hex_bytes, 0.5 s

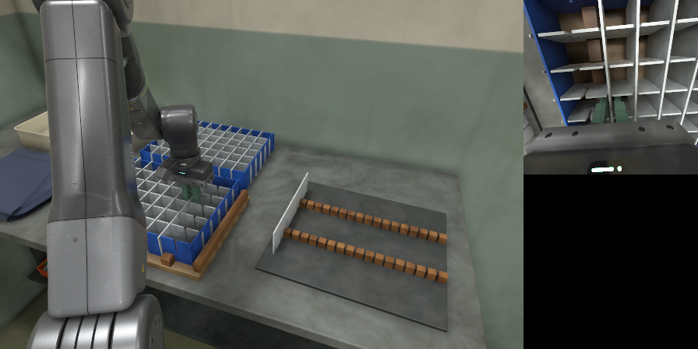R -175 563 702, 1 100 2, -94 0 34, 12. Base. Camera 630, 0 56 83, 100 0 0

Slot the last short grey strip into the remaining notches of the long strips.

7DE7BC5B780181A800E34800800800
